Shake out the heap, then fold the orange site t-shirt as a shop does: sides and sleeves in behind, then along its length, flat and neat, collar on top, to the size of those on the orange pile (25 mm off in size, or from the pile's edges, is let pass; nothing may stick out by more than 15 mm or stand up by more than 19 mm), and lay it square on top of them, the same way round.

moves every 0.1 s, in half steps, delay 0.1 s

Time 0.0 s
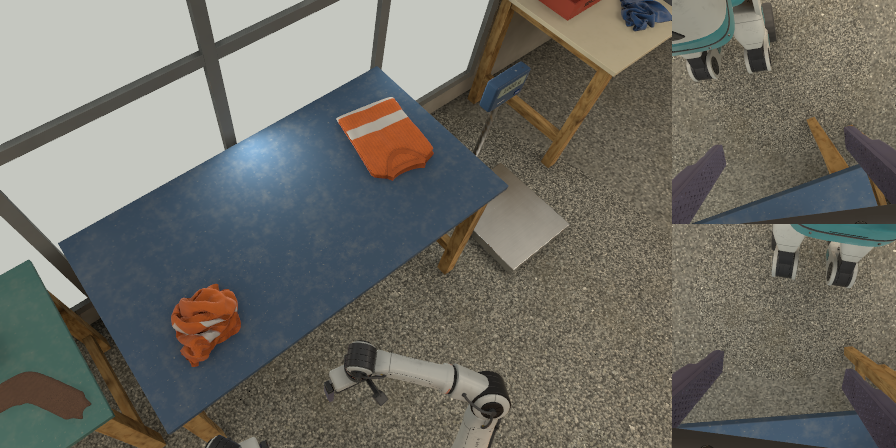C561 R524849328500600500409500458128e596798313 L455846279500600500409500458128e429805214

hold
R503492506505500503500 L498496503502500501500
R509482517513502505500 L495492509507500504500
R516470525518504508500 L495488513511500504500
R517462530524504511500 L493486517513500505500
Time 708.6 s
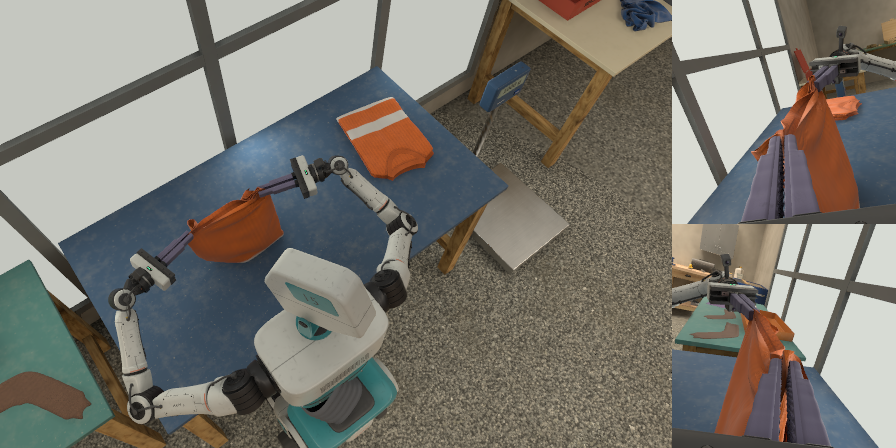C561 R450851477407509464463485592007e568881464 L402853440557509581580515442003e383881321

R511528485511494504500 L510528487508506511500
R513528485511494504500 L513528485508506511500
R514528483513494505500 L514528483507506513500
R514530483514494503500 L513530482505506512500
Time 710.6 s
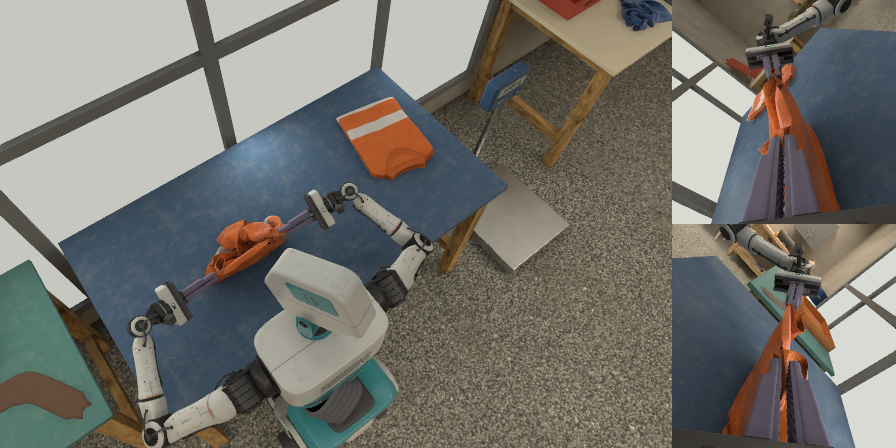C561 R467883456417521449450433555007e583892450 L418884419570521568541566438003e393892304

R517524478517492503500 L517524478507508516500
R517522478515492502500 L517522478507508516500
R519522479514492503500 L517522478507508513500
R519522479514492503500 L516522479507508513500
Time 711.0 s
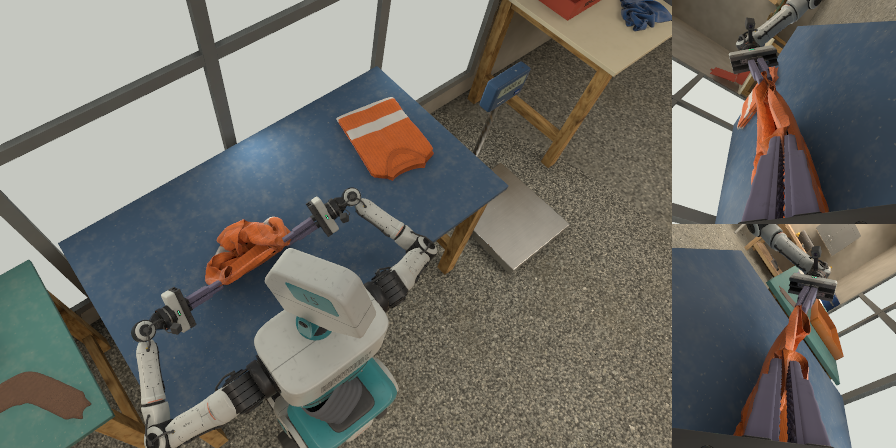C561 R471888451420525446448426543007e586893448 L422889414572525565529574439003e395893300

R516522479514494503500 L516520479507506513500
R515520481512494502500 L516520479505506512500
R515518481511494504500 L515520481506506510500
R515518481511494504500 L514518483506506510500e504494481
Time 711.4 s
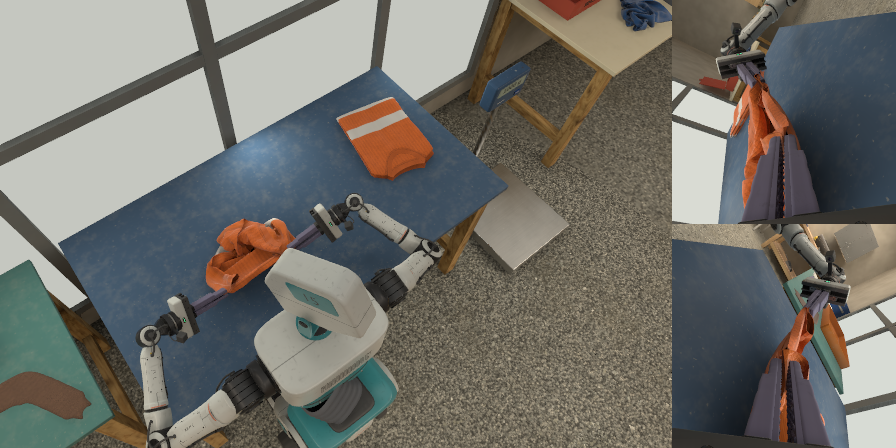C561 R475892446421528445449421533007e590893445 L426893409572528563520579442003e396893296

R514516483511494501500 L514516483504506509500
R513514485509494500500 L512514484504506509500
R508508491506496501500 L506508490
hold
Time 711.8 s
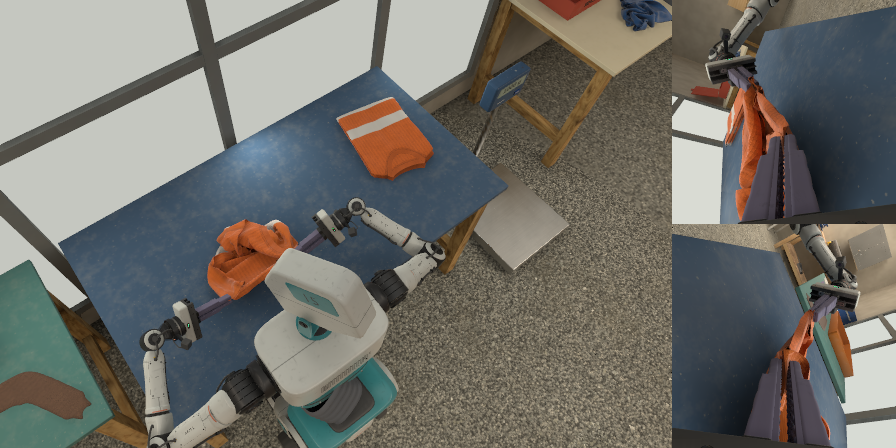C561 R478896443423531444449418525007e592893443 L428897406573531561512582444003e397892293

hold
hold
hold
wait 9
B493500500
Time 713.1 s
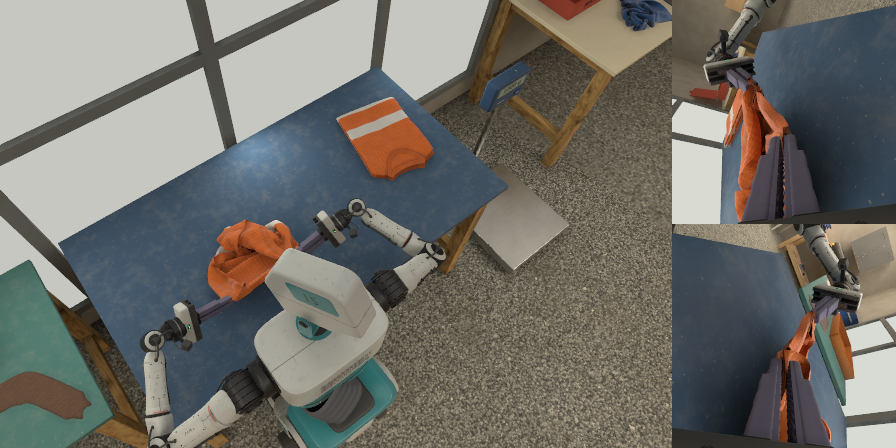C561 R478896443423531444449418525007e592893443 L429897406573531561512582444003e397892293

B481500500
B467500500
B455500500
B446500500
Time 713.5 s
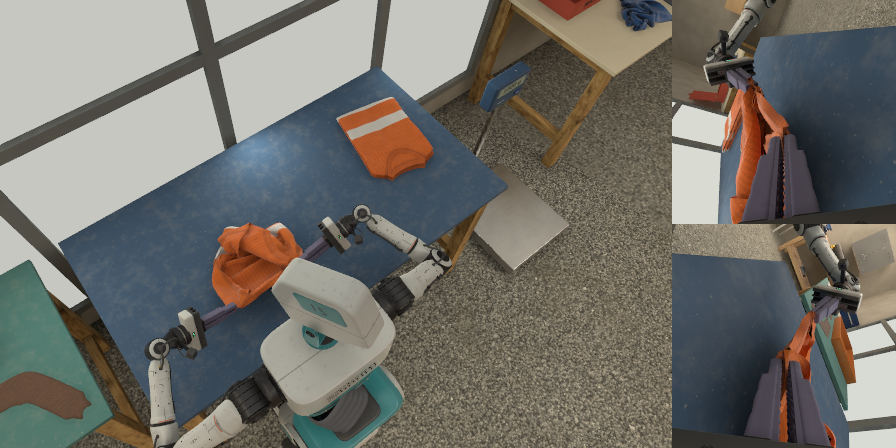C561 R485896433423531444449418525007e600893433 L436897395573531561512582444003e405892283

B441500499
B440500499
B443500500
B450500500
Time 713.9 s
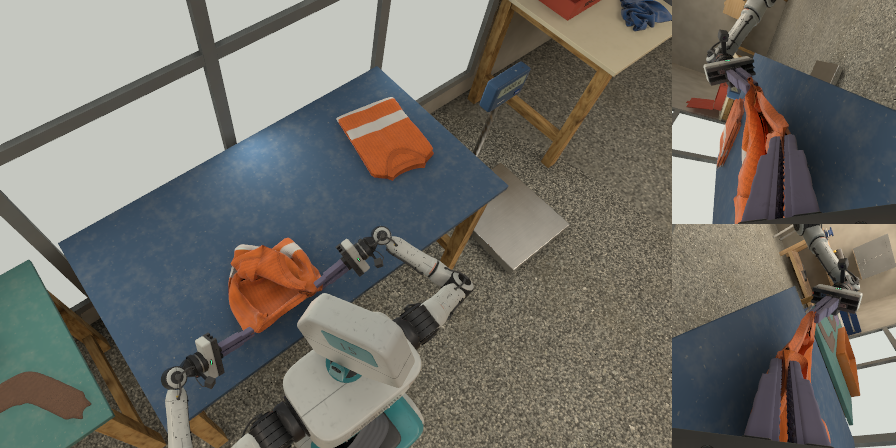C561 R501896411423531444449418525007e615893412 L452897374573531561512582444003e420892262

B459500500
R499502502 L499502502 B472500500
B486500500
hold
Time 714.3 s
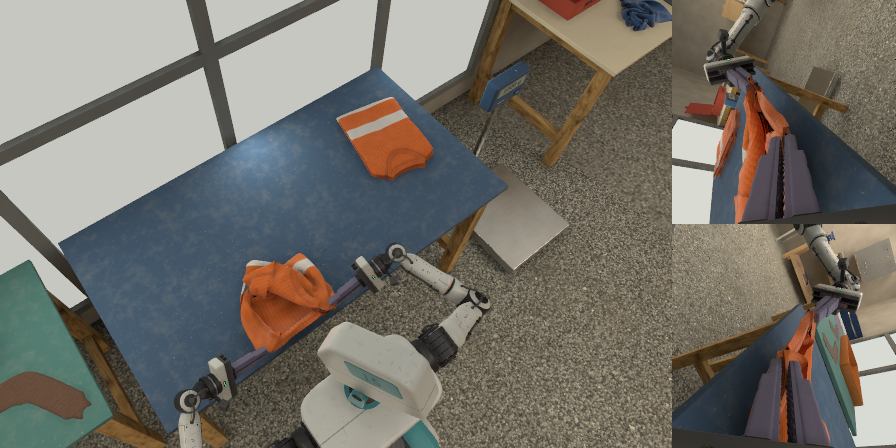C561 R509896400423531444449417525007e624893401 L460897364573531561512582444003e428892251

hold
hold
hold
hold
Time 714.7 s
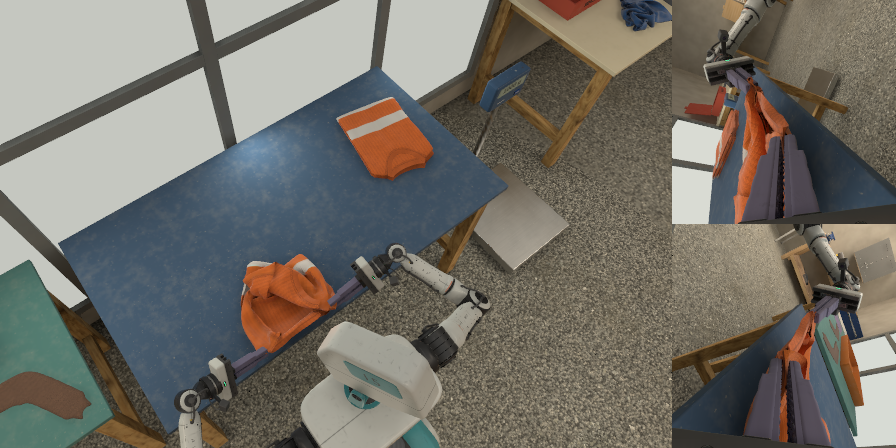C561 R509896401423531444449418525007e623893401 L460897364573531561512582444003e428892252

L500500500
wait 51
R502506497504498500500 L502504497503502504500
R507510492508498502500 L505510491503502506500
R508514491511498501500 L508514491504502509500
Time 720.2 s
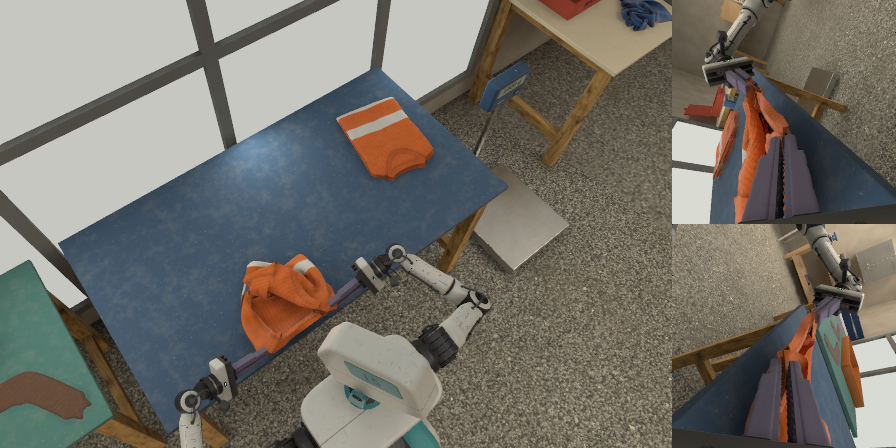C561 R509897400423532444449417522007e624893400 L460898363573532561509583445003e429892251

R509516489512496502500 L509516489505504512500
R509520489512496502500 L509520489506504515500
R510524490515496502500 L509522489506504515500
R509524491515496502500 L508522491506504515500
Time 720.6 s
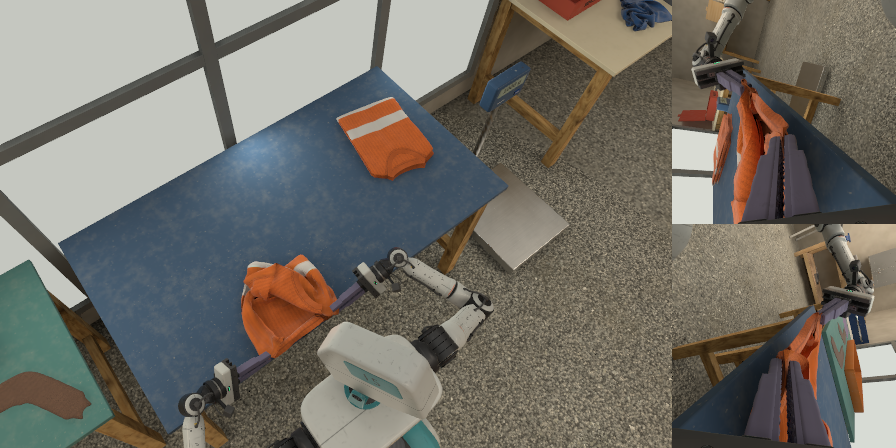C561 R511902398424536446450414512007e626893398 L462902361571536561500586449003e430892248

R507526492515496502500 L505524491506506515500
R506528494517494503500 L504526493507506516500
R506528494516494504500 L506526494507506516500
R504528493516492504500 L505526496507506516500
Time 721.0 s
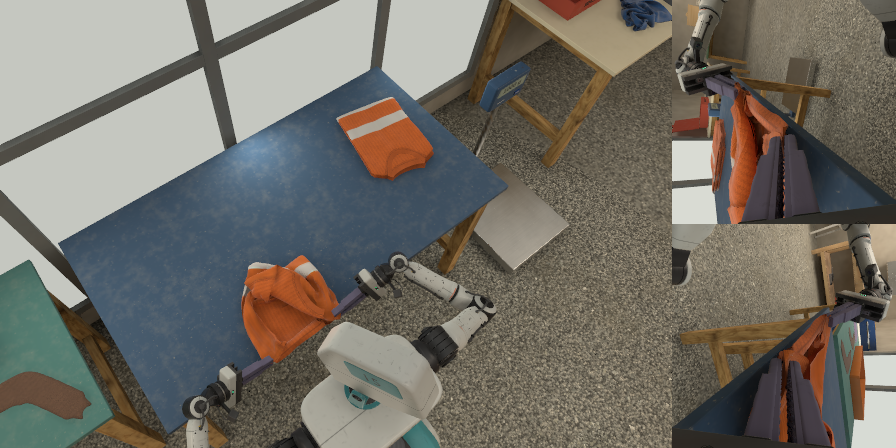C561 R513908396425541447452412500007e628893396 L463908359569541560488588454003e431892246

R503528495516492504500 L503528495508508514500
R504528497516494504500 L502528497508508514500
R504528497514494503500 L502528497507506513500
R501526498514494503500 L502526497507506513500
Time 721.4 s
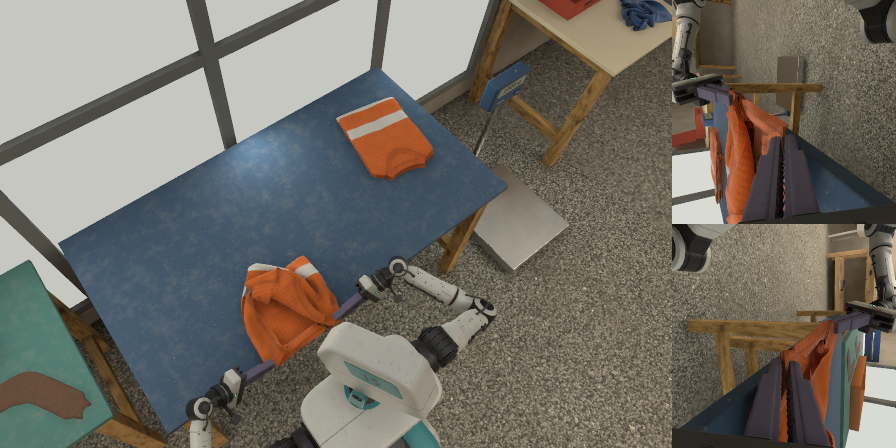C561 R513914395427545449455411487007e628895394 L464914359568545559476589460003e433894246

R501524498511494504500 L501524498506506510500
R503522499510494503500 L501520498504506509500
R503518499508496502500 L498516499504504509500
R500510500506498501500 L498510499
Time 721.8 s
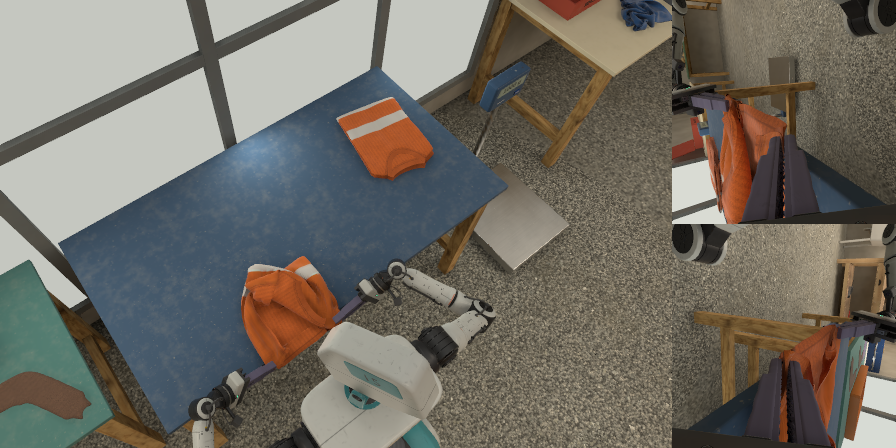C561 R513918395428547449458412478007e628896393 L464918358567547558468588465003e434895246

hold
hold
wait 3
R499500502
hold
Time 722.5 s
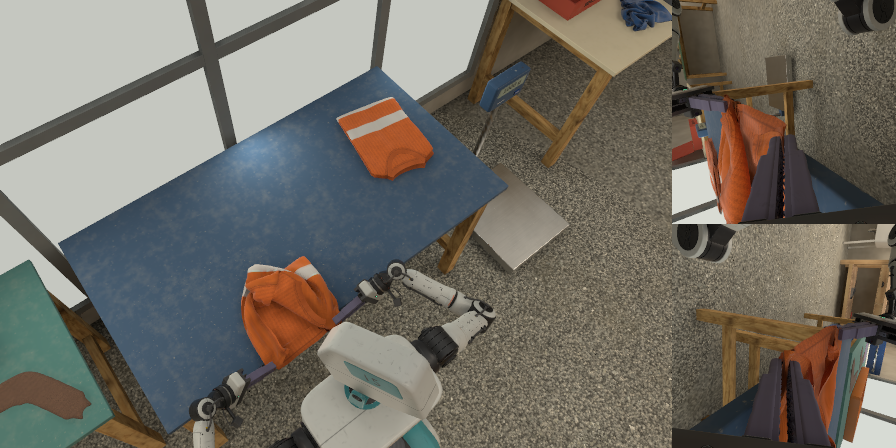C561 R513919395428547450459412477007e627896393 L464919358566547558468588465003e434895246

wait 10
R502500501500500500496
hold
R500502500500500500505
R500502500
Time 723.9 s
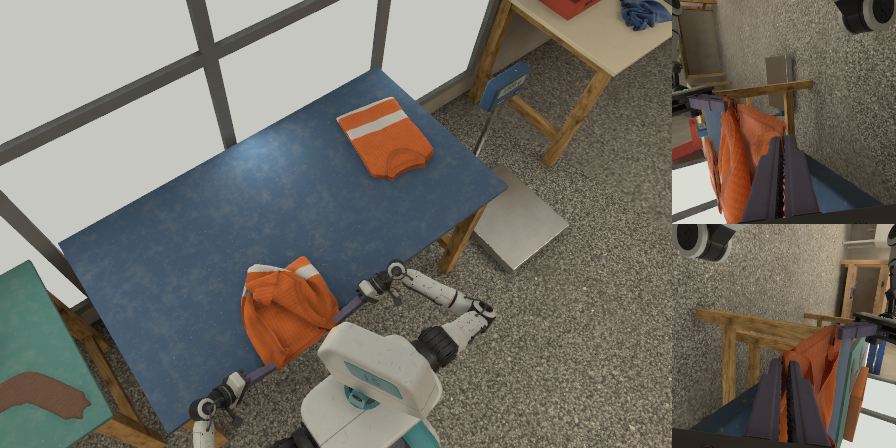C561 R513919395428547449459412477006e627896393 L464919358566547558468588465003e434895246

hold
hold
hold
hold
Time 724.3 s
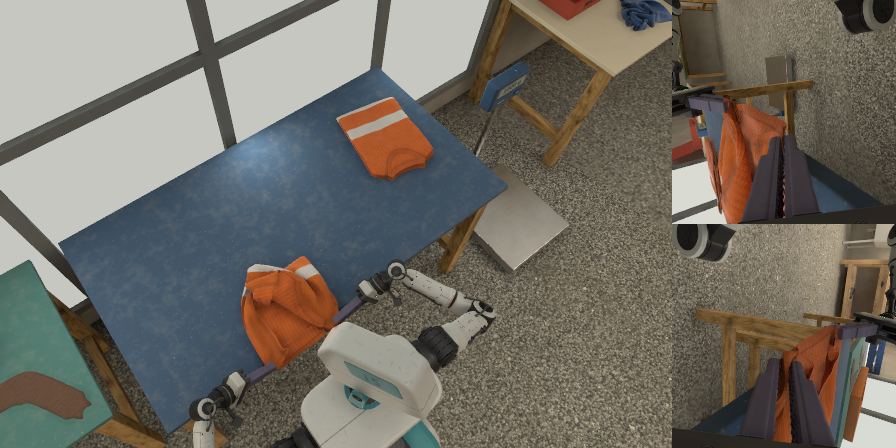C561 R513919395428547449459412477012e627896393 L464919358566547558468588465003e434895246

R500500500500500500508
hold
R502500501
hold
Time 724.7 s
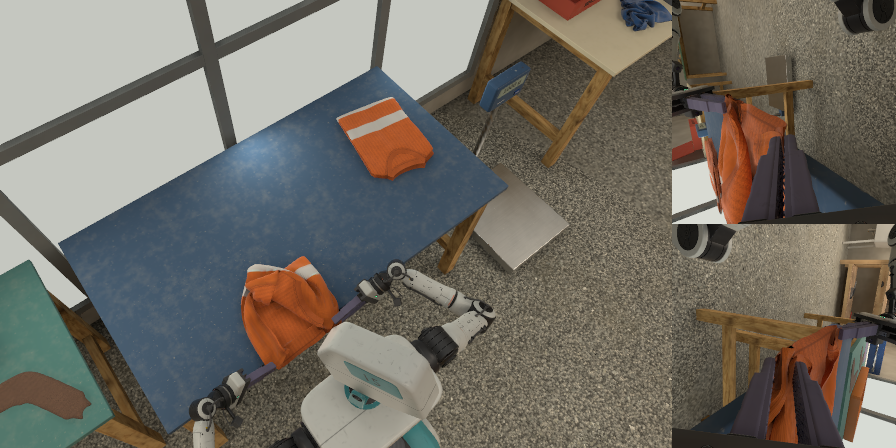C561 R513919395428547449459412477020e628896393 L464919358566547558468588465003e434895246

R500500500500500500509
R500500500
hold
hold
R502500501500500500510
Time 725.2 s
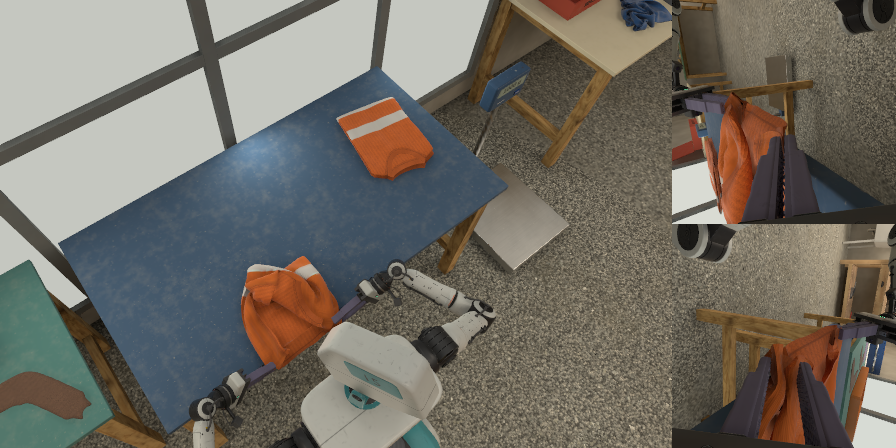C561 R514919396428547449459412477029e628896393 L464919358566547558468588465003e434895246

hold
R503500502498500499507
R505500503
R509498505
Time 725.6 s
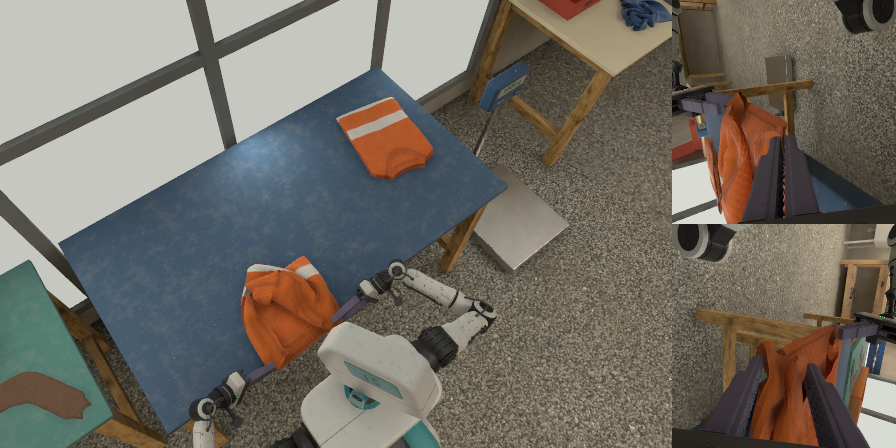C561 R514919396428547449458412478046e628896393 L464919358566547558468588465003e434895246

R517496510
R525496516500500500505
R531494522
R535490524
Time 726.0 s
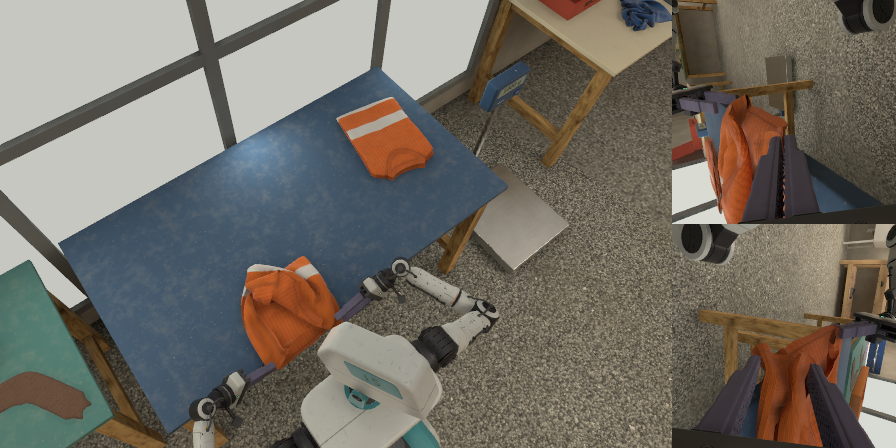C561 R519918399428547449458412478051e631893393 L464919358566547558468588465003e434895246

R534490526
R526488524500500500504
R513486521
R502478524497498501500
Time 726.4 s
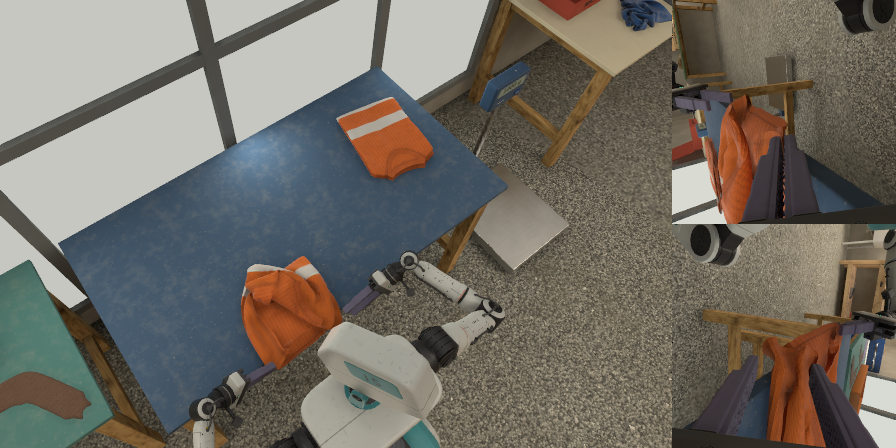C561 R525916404427547449458412478055e633890393 L464919358566547558468588465003e434895246

R495468529495498502500
R488456537493500501500
R484448546493502501500
R482448549493500501500
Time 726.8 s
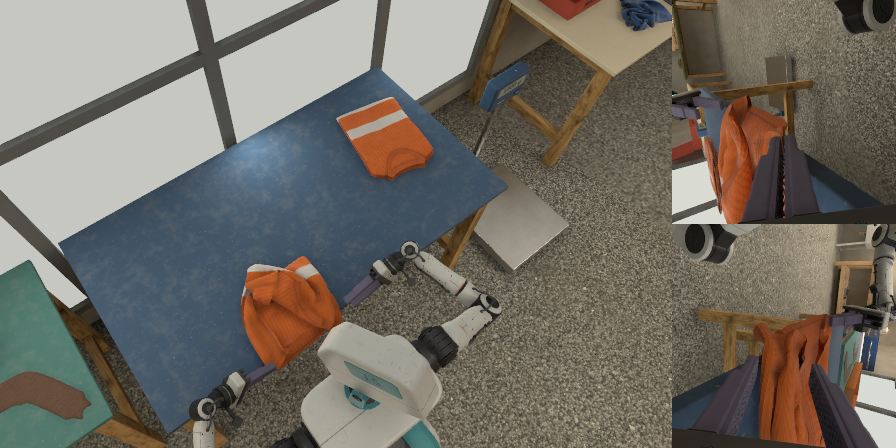C561 R524908411428544447459411482055e628889400 L464919358566547558468588465003e434895246

R481454551493500501500
R479464550493502501500
R476478546495502502500
R474490543495500502500
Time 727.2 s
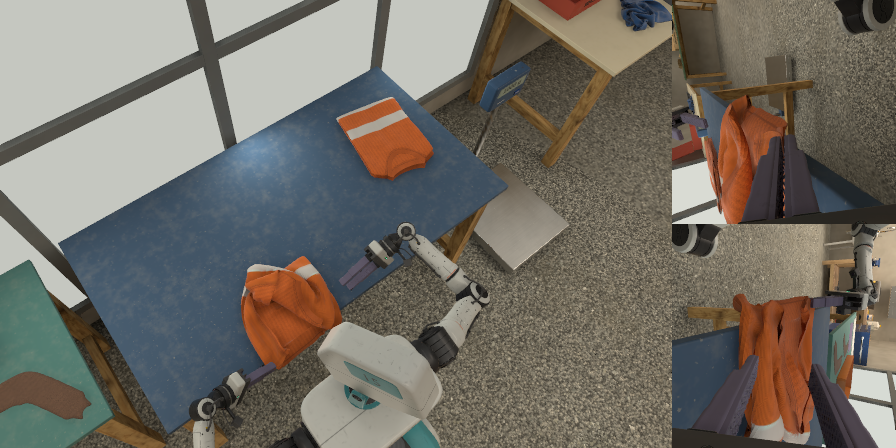C561 R519898422427541445459410487055e618889408 L464919358566547558468588465003e434895246

R471496539496500503500
R464498535496502503500
R460498530496502503500
R457498528498502503500
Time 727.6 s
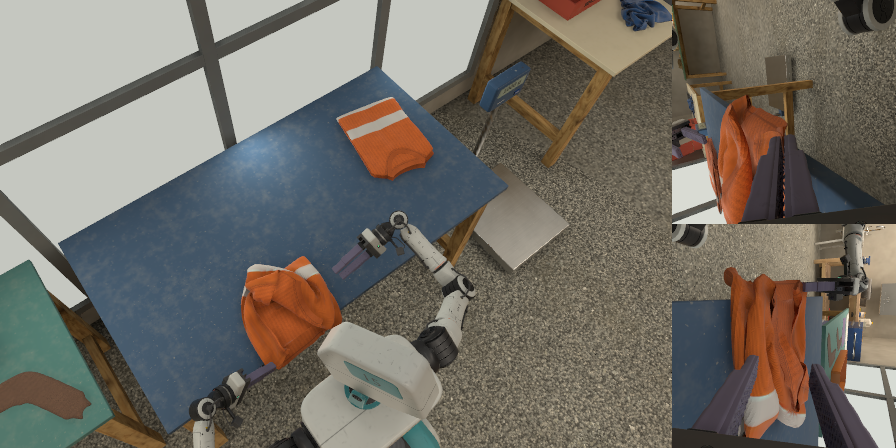C561 R512897431426537444461408490055e608890414 L464919358566547558468588465003e434895246

R453500526498502503500
R450500524496502503500
R449498522
R450498520499500502500
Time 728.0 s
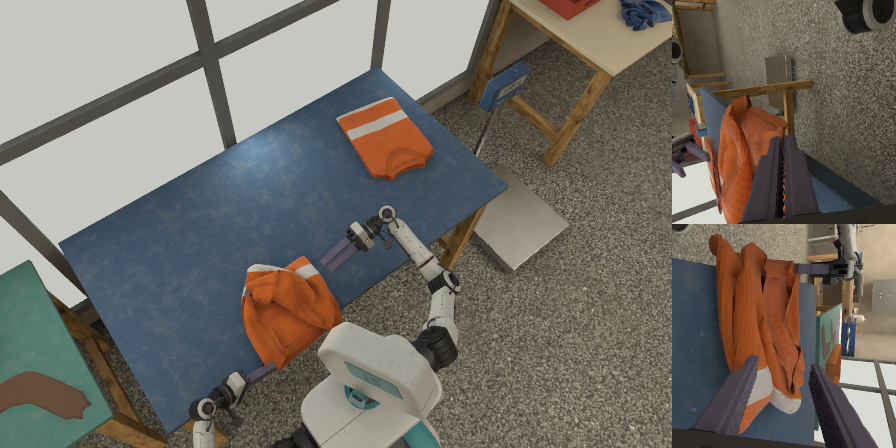C561 R502897436425534443463407493055e596890418 L464919358566547558468588465003e434895246

R451498518498502503500
R450500516496502503500
R453500515
R456498512499502502500
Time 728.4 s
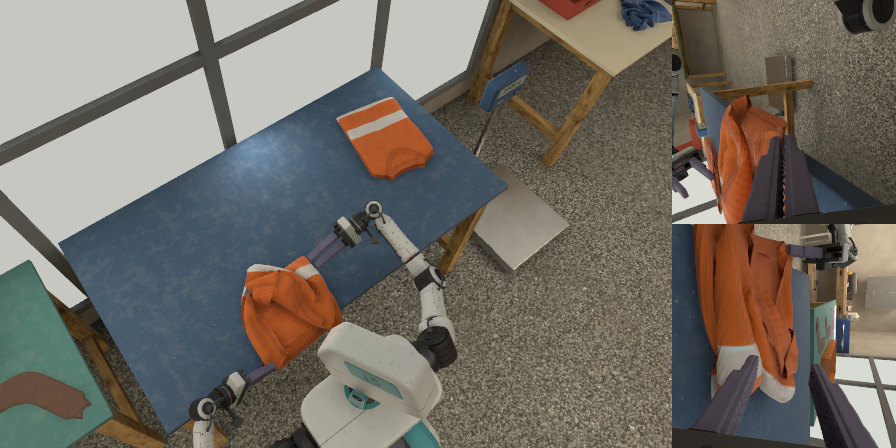C561 R491897440425532442464407495055e585888420 L464919358566547558468588465003e434895246

R461498512499502502500
R472500509
R486500504
hold
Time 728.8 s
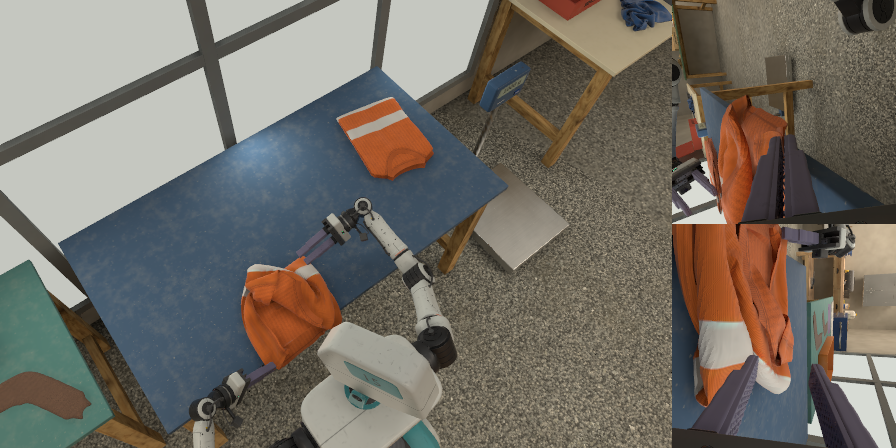C561 R483897442424531442465406495055e579887421 L464919358566547558468588465003e434895246

hold
hold
R490500497
R482500492501502498500
R476500489
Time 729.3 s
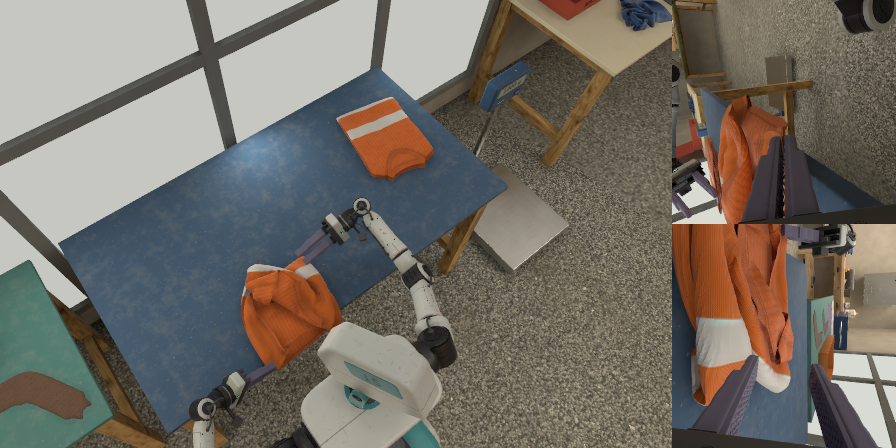C561 R482897442424531443465406495055e578887421 L464919358566547558468588465003e434895246

R473500487502504497500
R470500488502504497500
R472500489502504497500
R474500490502504497500
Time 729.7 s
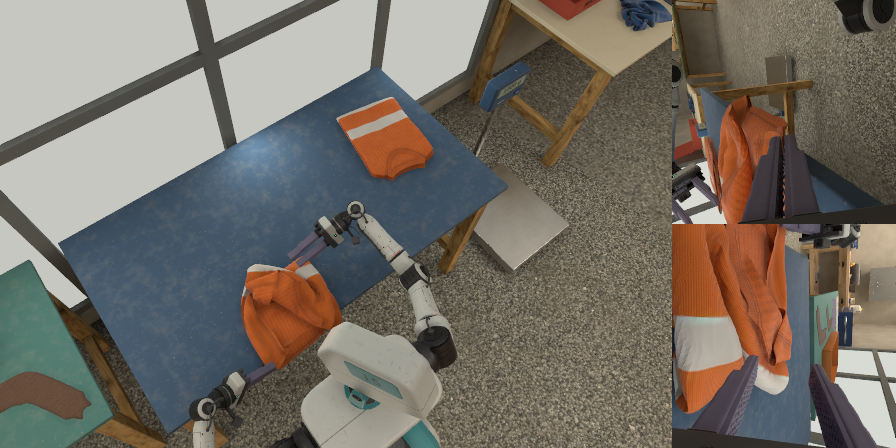C561 R476897439424534445462407495055e576888421 L464919358566547558468588465003e434895246

R477500492502504497500
R482500492
R487502495503502499500
R489506496503502499500
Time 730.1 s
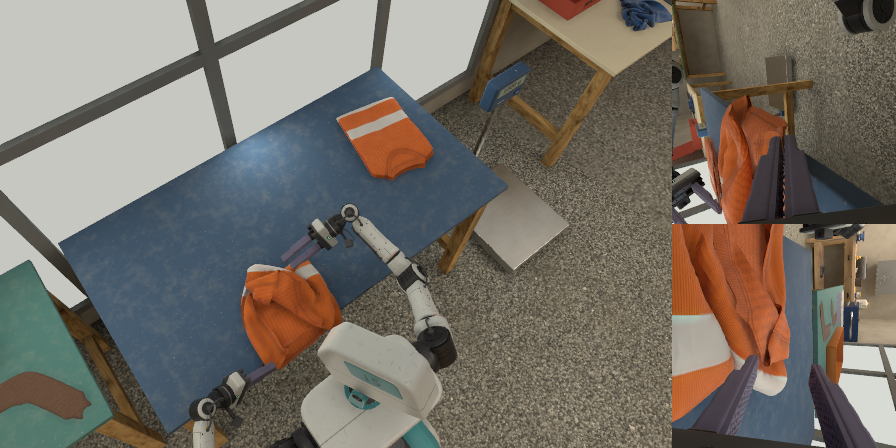C561 R471897437423536447460408495055e575888421 L464919358566547558468588465003e434895246

R490512497
R493516496
R495518497
R497518498
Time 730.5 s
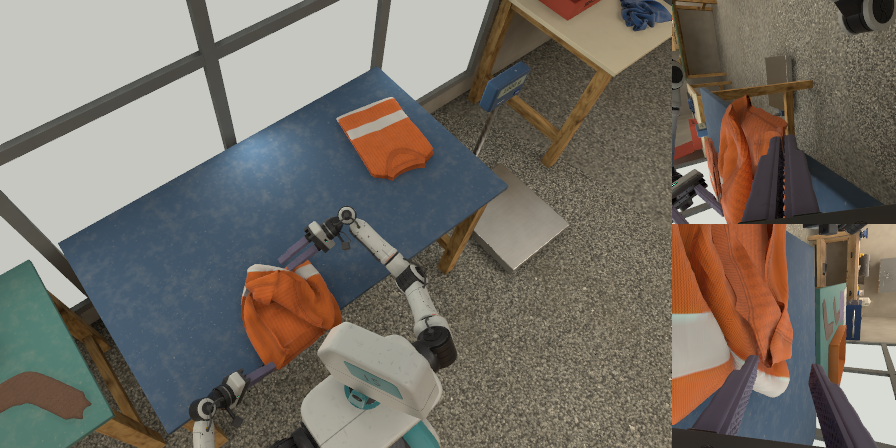C561 R469899437423537448460408494055e574889420 L464919358566547558468588465003e434895246

R497518498
R498518499
R497516501
hold
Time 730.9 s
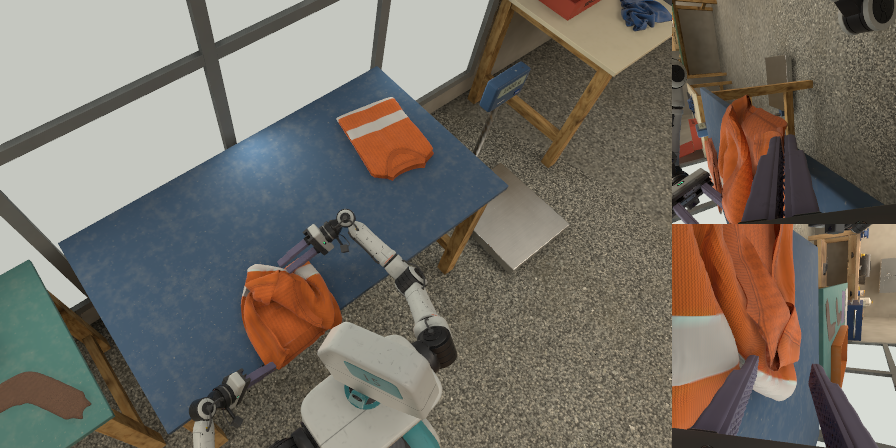C561 R469903436423537448460408494055e574890419 L464919358566547558468588465003e434895246

R500502500
hold
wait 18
R497500498
R491502495
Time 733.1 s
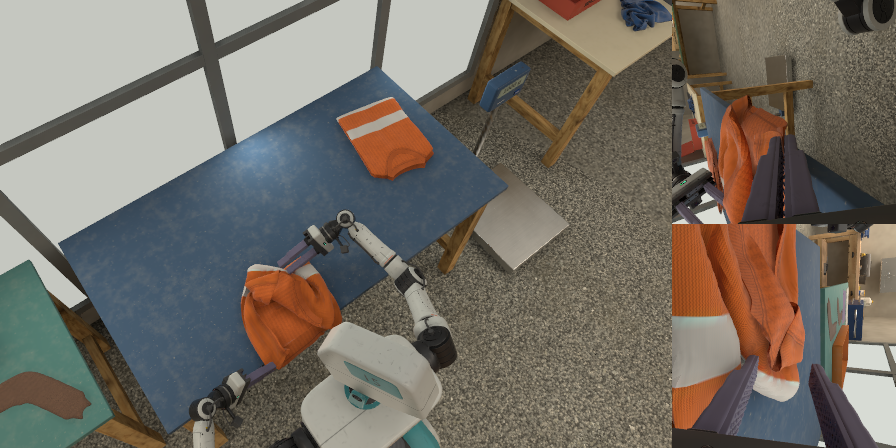C561 R469904436423537448460408494055e574890419 L464919358566547558468588465003e434895246

R488502493
R486502492
R486502492
R484500491501500498500
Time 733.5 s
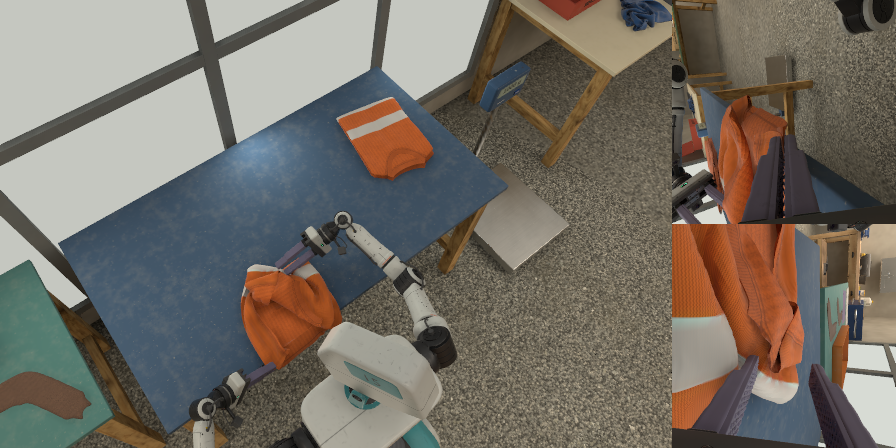C561 R466904435423537448460409494055e572891419 L464919358566547558468588465003e434895246

R484500488
R482500487
R483500490
R484498491
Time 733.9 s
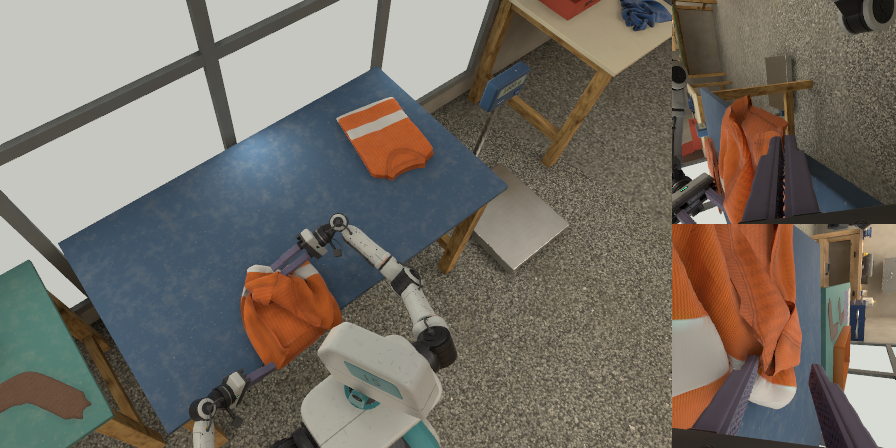C561 R462904432423538448459409494055e570891418 L464919358566547558468588465003e434895246

R484500491
R486500492
R488498493
R491498492
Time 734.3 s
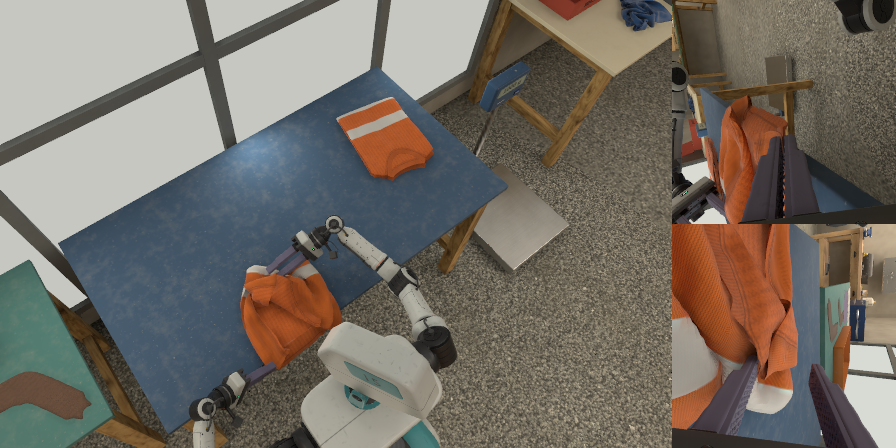C561 R459904431423538448459409494055e568891418 L464919358566547558468588465003e434895246

hold
R498500499
hold
hold
hold
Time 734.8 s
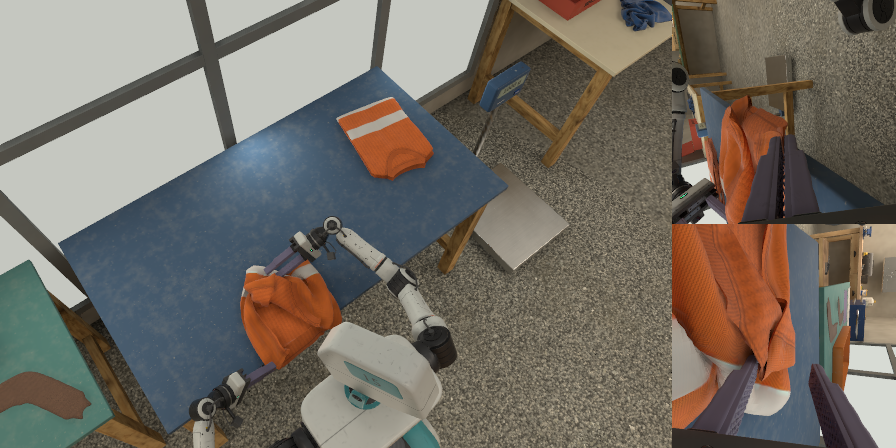C561 R458904430423538448459409494055e567891418 L464919358566547558468588465003e434895246

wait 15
R495502497
R492502493
R489504491
R485504489
R484504488
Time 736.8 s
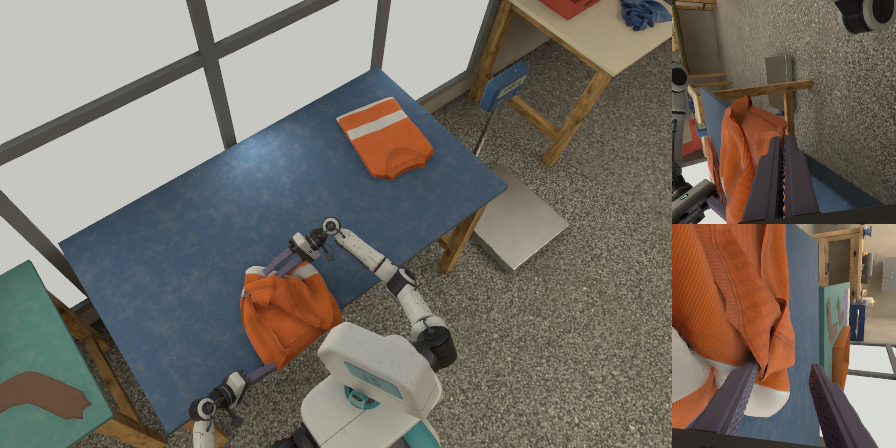C561 R456905429423538448459409494055e566891417 L464919358566547558468588465003e434895246

R485504489
R489504491
R491504492
R494502494499498502500
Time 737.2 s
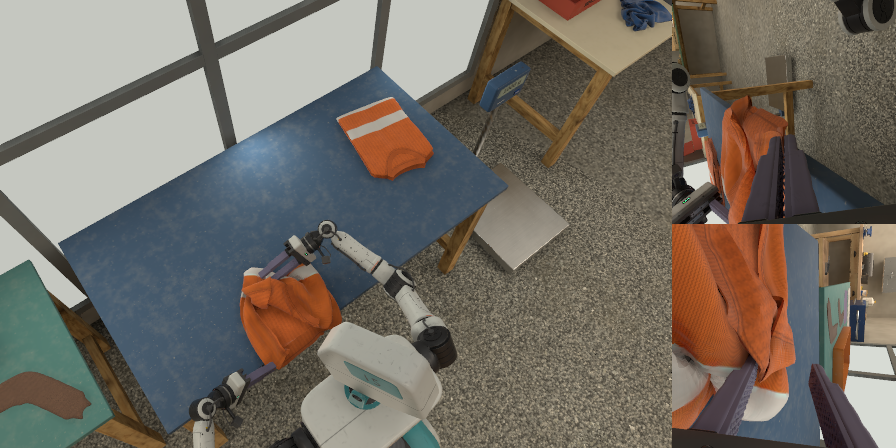C561 R453905427423538448459409494055e564891417 L464919358566547558468588465003e434895246

hold
R499500502500500500500
hold
R500500500
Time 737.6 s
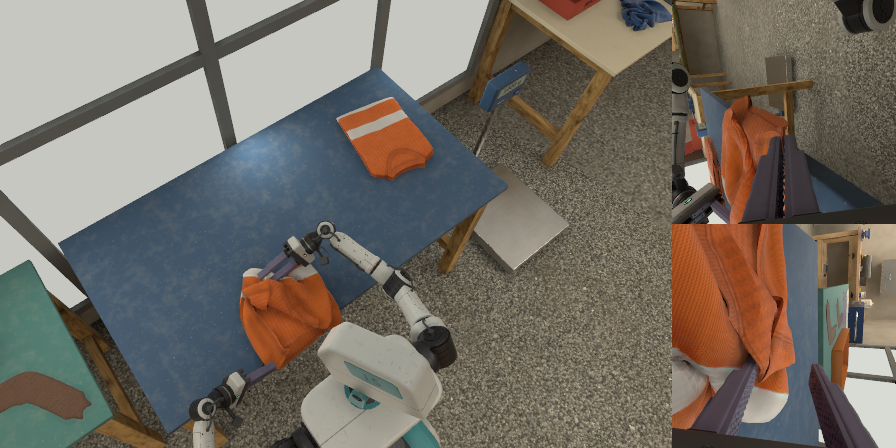C561 R453906426423537448460409494055e564891416 L464919358566547558468588465003e434895246

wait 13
R498502499500500500491
R498502499500500500482
R498502499
R498504499500500500475
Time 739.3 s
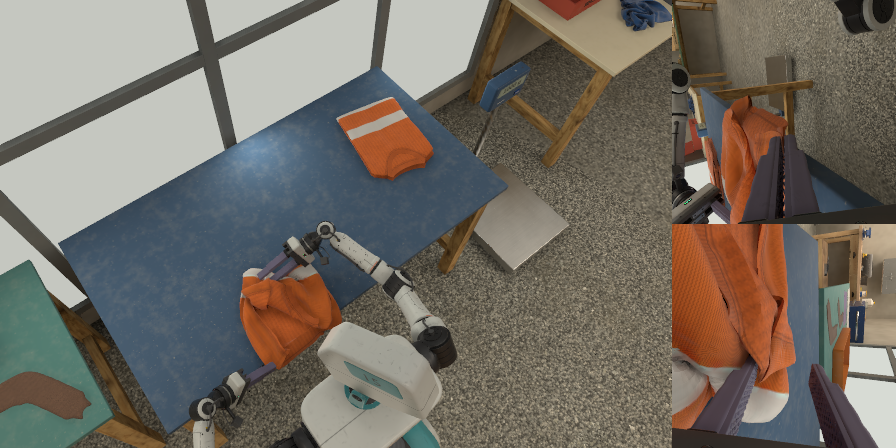C561 R453906426423537448460409494041e564891416 L464919358566547558468588465003e434895246

R497504498
R497504498500500500491
hold
R500502500500500500491
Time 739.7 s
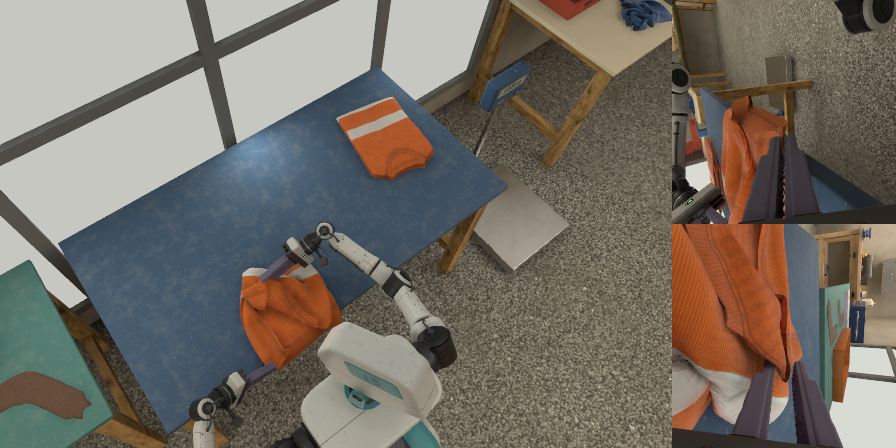C561 R452907426423537448460409494018e563892416 L464919358566547558468588465003e434895246

R498502499
R498504499500500500495
R498504499
hold
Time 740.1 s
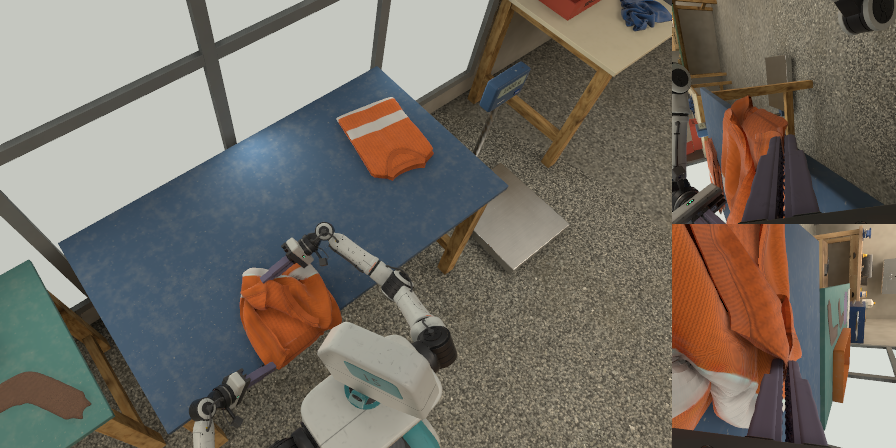C561 R452907426423537448460409494004e563892416 L464919358566547558468588465003e434895246

R499500497
hold
hold
hold
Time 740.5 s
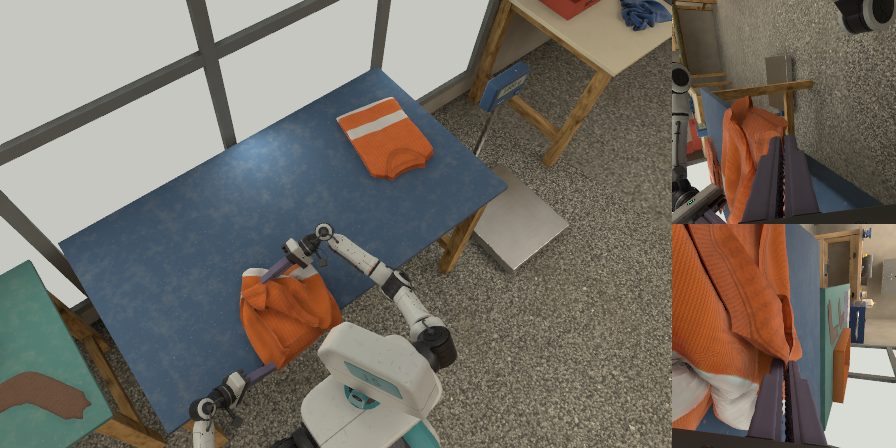C561 R452907425423537448460409494004e563892416 L464919358566547558468588465003e434895246

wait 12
R500496500501502498500
R500494500
R500494500501500498500
R500494500501500498500
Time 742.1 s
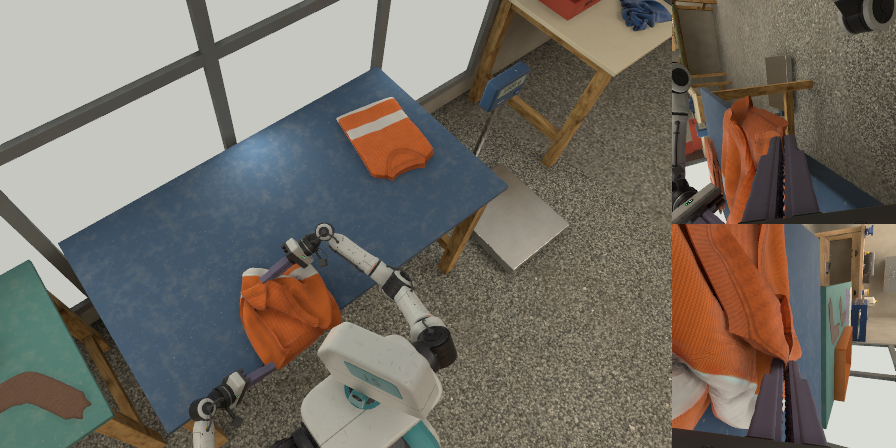C561 R452907425423538449459409494004e563892416 L464919358566547558468588465003e434895246

R500494500502502497500
R501494498
R501494498501502498500
R501494498502500497500
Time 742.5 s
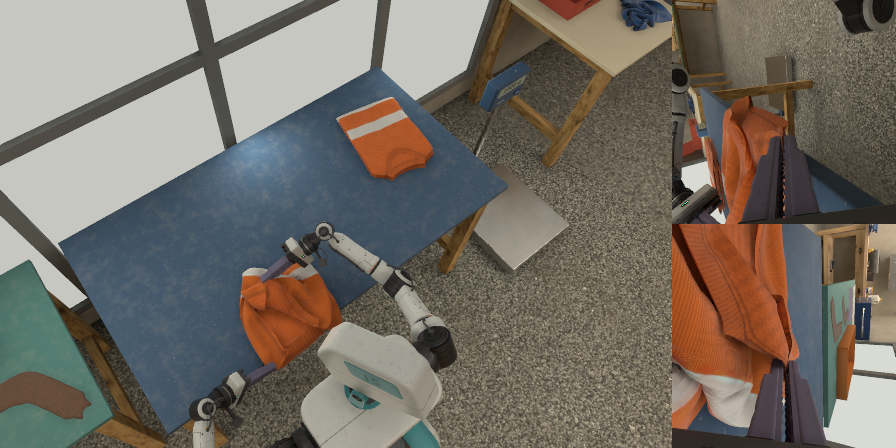C561 R452905425423540450457410493004e564891417 L464919358566547558468588465003e434895246

R500494500502500497500
R500492500502502497500
R501492498
R503492499501502498500
